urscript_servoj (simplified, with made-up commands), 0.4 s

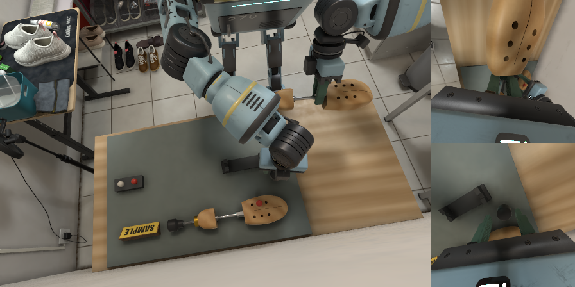R joints 137 -4 -119 52 -60 78 57, 618 7 72, 0 -2 -100, 13 99 -2, 50. L joints 146 37 -94 128 -94 87 1, 455 120 181, 43 0 -90, 90 0 43, 15. Torso joints 332. Base. Camera 793 -101 787, -35 -8 -93, 4 99 -10
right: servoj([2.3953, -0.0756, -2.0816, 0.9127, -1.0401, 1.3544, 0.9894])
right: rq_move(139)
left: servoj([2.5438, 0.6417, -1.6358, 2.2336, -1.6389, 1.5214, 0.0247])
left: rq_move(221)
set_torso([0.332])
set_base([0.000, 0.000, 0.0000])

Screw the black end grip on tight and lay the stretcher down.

right: servoj([2.3777, -0.0807, -2.0867, 0.8986, -1.0458, 1.3440, 0.9859])
left: servoj([2.5451, 0.6434, -1.6334, 2.2345, -1.6372, 1.5213, 0.0251])
left: rq_move(255)
set_base([0.000, 0.000, 0.0001])
